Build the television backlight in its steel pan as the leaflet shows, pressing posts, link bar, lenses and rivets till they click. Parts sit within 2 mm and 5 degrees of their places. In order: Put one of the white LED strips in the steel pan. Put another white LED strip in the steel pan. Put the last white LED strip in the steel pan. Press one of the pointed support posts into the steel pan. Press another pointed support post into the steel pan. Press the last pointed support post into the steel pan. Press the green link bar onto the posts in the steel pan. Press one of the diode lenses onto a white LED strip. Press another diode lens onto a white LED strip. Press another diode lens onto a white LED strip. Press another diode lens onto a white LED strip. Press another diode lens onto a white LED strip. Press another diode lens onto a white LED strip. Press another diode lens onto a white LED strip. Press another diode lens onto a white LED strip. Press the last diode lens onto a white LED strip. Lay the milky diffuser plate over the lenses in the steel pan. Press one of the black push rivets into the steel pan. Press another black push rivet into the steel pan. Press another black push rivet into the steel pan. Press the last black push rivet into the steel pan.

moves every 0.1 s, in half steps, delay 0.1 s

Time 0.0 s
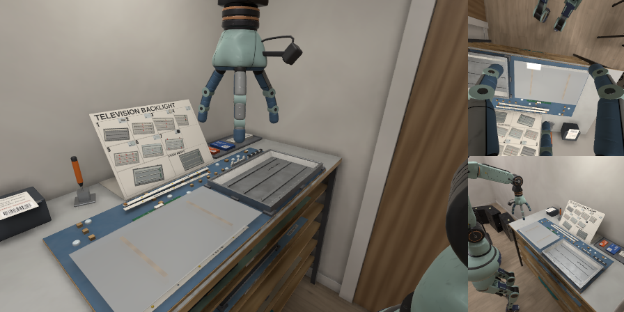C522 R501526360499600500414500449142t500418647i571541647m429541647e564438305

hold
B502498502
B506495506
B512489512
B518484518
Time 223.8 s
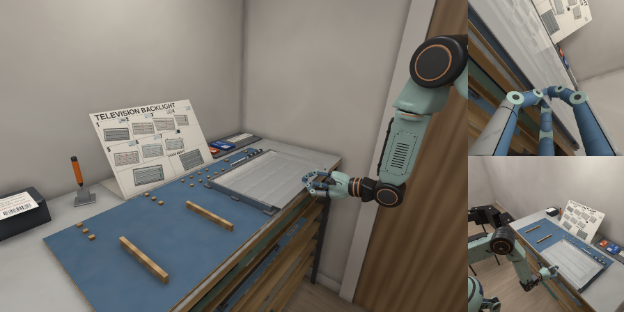C522 R563600441425524562546451574000t500495645i507506646m495503645e610499386

hold
R500500500
hold
hold
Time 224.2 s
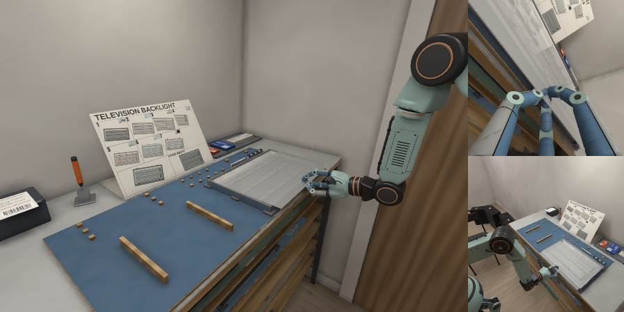C522 R563600441425525562545452575000t500495645i507506646m495503645e610499386

R500500500502500504500
R500500500507500508500
R500498500509500512500
R500496500512500514500
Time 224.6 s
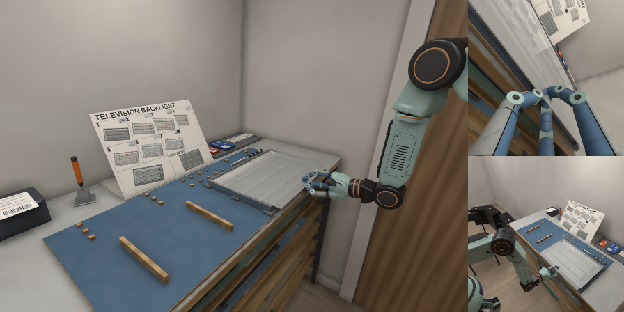C522 R563600441424520562547451573000t500495645i507506646m495503645e610501386

R500496500513500515500
R500496500512500517500
R501496498512502517500
R501494498515502517500
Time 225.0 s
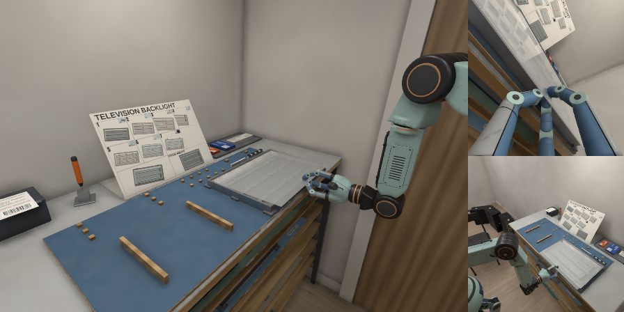C522 R563598441423505563553450568000t500496645i507506646m495503645e610509389

R500492500515500517500
R502494501513500515500
R504496505510500513500
R507496511508500509500
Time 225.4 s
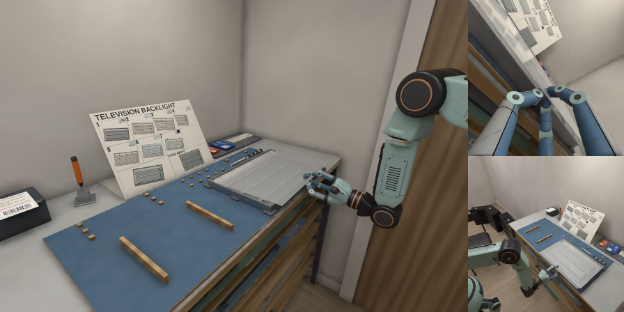C522 R563597441423490564559450563000t500495645i507505646m495503645e609516390

R509498512503502502500
R507500511497502498500
R504502505492502491500
R502504501491500488500
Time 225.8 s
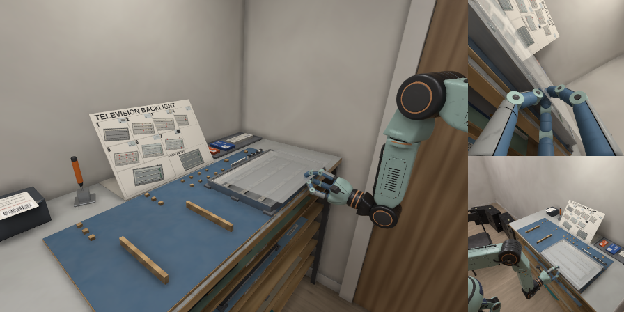C522 R565597443424490564560451563000t500495645i507505646m495503645e611518391

R500504500490500487500
R500504500489500489500
R500504500489500489500
R502504501490500487500
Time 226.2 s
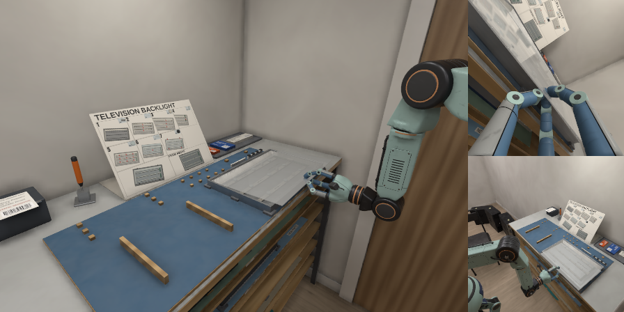C522 R565598443424502565555450567000t500496645i507505646m495503645e611512390

R500504500488500486500
R500502500487500487500
R500502500487500487500
R500502500490500487500
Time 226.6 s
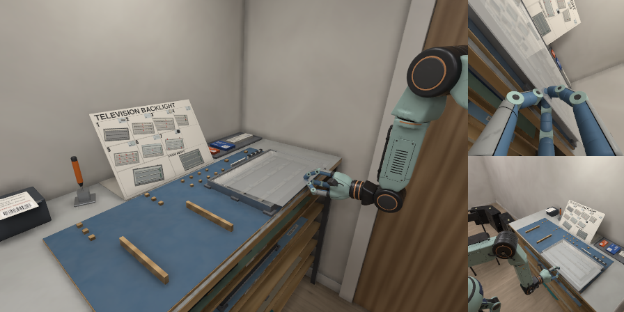C522 R565599443425517564550451572000t500495645i507506646m496503645e611503388

R500502500491500488500
R500504500492500491500
hold
R500500500497500498500
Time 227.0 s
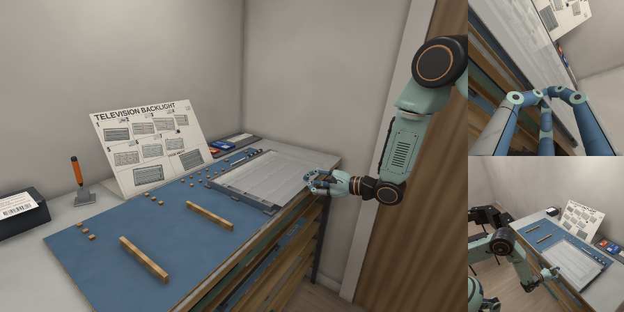C522 R565600443426524563547451574000t500495645i507506646m496503645e611500386

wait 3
Rt500529477i464478462m534480463
Rt500514489i478486482m519488483
Rt500495499i499498497m498501498
Rt500488501i508503501m489506501
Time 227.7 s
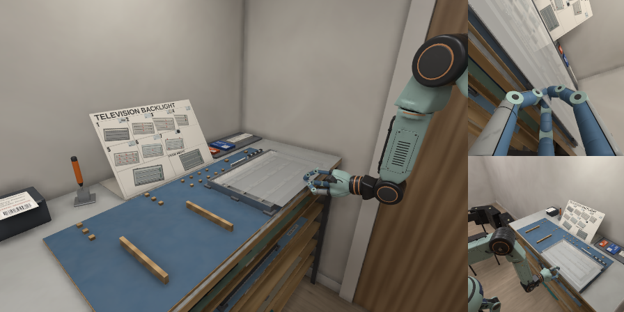C522 R565600443426525563547452574000t500494645i508505646m495502645e612500386

Rt500487502i509505501m490507502
Rt500489502i508505502m492506503
Rt500496501i504502501
Rt500501500i500500501
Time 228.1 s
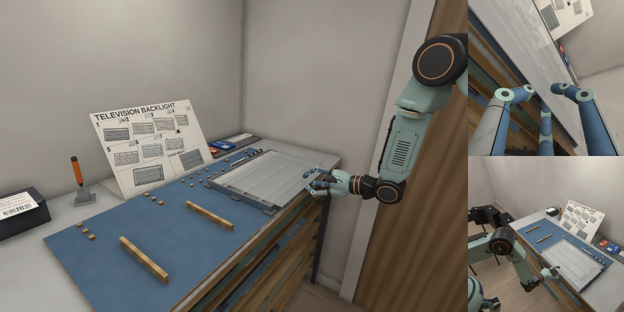C522 R565600443426525562546452574021t500481647i516509647m484509647e612499386

Ri499500500
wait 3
R502500497
R510500490
R518500483
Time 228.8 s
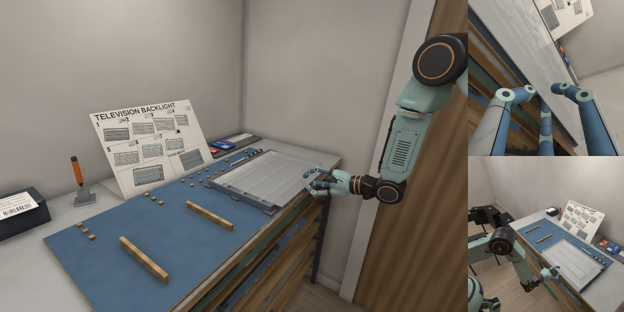C522 R565600443426525562546452574020t500482647i516509647m484509647e612499386

R523498480
R522498482
R517500485
R512500491
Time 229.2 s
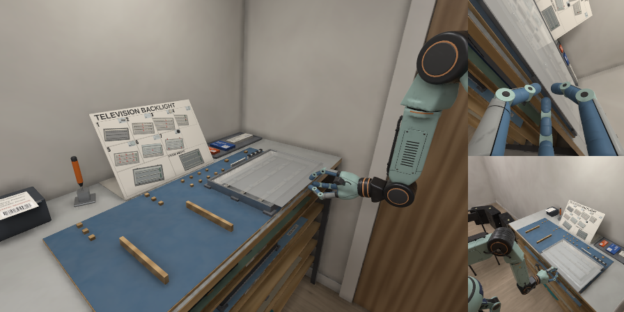C522 R570600439426525562546452574020t500482647i516509647m484509647e614498387

hold
hold
hold
R500494500503500492500t500488500i510506500m490506500
R498486499508498483500t500476500i520512500m480512500
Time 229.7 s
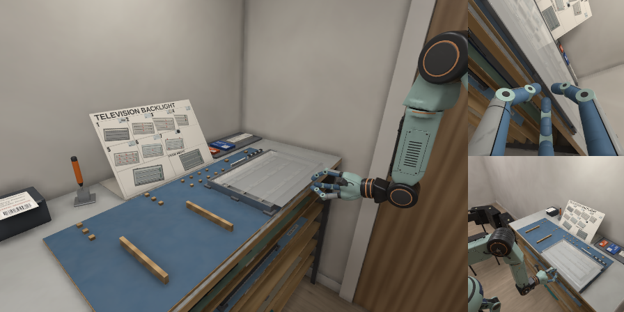C522 R571600438426526563546451574021t500482647i516509647m484509647e615497386

R498474499514496473500t500467500i529517500m471517500
R500468497518496463500t500463500i533519500m467519500
R502466494519494456500t500463499i535520499m465520499
R504468488517492455500t500470499i529516499m471516498
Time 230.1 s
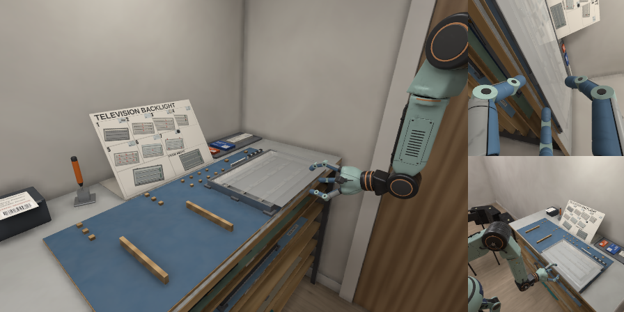C522 R571595438430533564534437570084t500449647i542525648m458525648e614489382

R505472484516492457500t500482499m482510498
R508474483515490458500t500491499
R509476479513488457500t500497500
R511480476511488456500t500499500
